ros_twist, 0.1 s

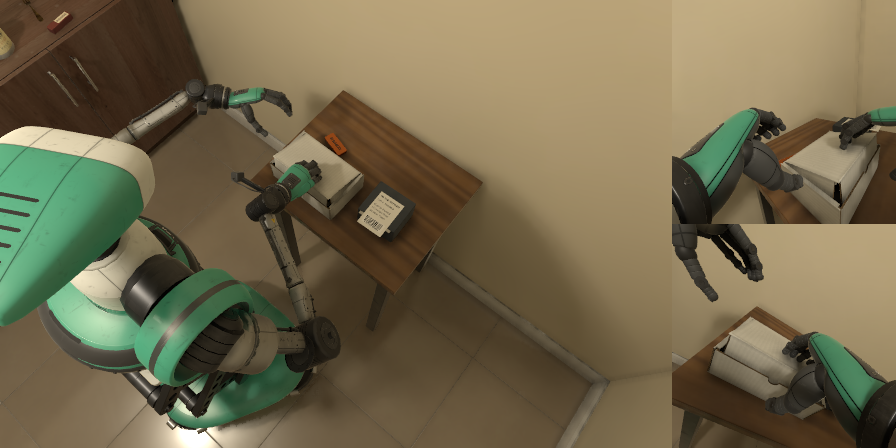R 464 -2 879, 29 14 -95, 96 -1 30, 78, tips 14 2 125, 21 94 125, 4 98 125, -13 95 122, -27 91 109. L 543 144 941, 12 -73 -67, -77 36 -52, 76, tips 15 -1 124, 21 -93 125, 4 -92 125, -13 -93 122, -27 -92 108. Base. Camera 56 -476 1998, 31 26 -92, 64 -77 0

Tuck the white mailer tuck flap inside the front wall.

right_twist: {linear: {x: -0.030, y: 0.001, z: -0.062}, angular: {x: 0.00, y: -0.26, z: -0.03}}
right_gripper: {position: 0.077}
right_thumb: {thumb_x: 0.000, thumb_y: 0.000, thumb_z: 0.000}
right_index: {index_x: 0.000, index_y: 0.000, index_z: 0.000}
right_middle: {middle_x: 0.002, middle_y: -0.020, middle_z: -0.003}
right_ring: {ring_x: 0.000, ring_y: 0.000, ring_z: 0.000}
right_little: {little_x: 0.000, little_y: 0.000, little_z: 0.000}
left_twist: {linear: {x: 0.039, y: -0.015, z: 0.017}, angular: {x: 0.39, y: 0.09, z: -0.09}}
left_gripper: {position: 0.076}
left_thumb: {thumb_x: 0.000, thumb_y: 0.000, thumb_z: 0.000}
left_index: {index_x: 0.000, index_y: 0.000, index_z: 0.000}
left_middle: {middle_x: 0.000, middle_y: 0.000, middle_z: 0.000}
left_ring: {ring_x: 0.000, ring_y: 0.000, ring_z: 0.000}
left_little: {little_x: 0.000, little_y: 0.000, little_z: 0.000}
cmd_vel: {linear: {x: 0.000, y: 0.000}, angular: {z: 0.00}}
